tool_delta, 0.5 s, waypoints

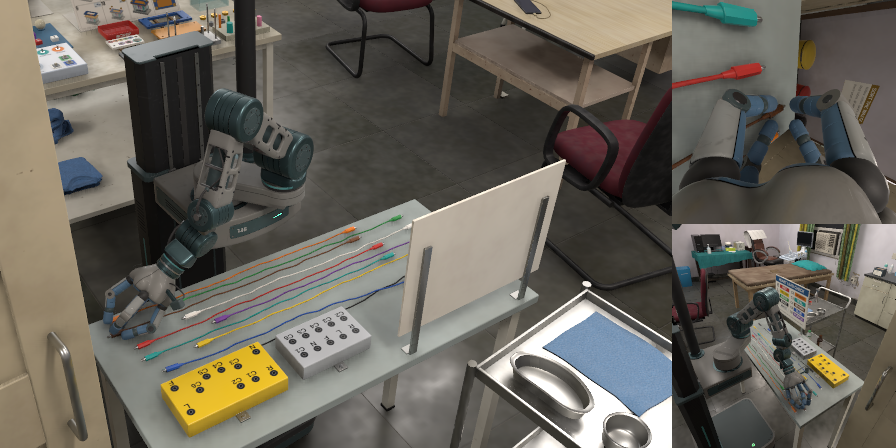R -420 1260 1287, -63 64 -44, -77 -54 32, 30, tips 0 -25 158, 24 0 157, 0 24 157, -25 0 158. Base. Camera 1289, 3 60 80, 100 -5 0

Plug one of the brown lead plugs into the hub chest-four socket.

R501501507500500500490t500506499i495500500m500495500r505500499 B500500500
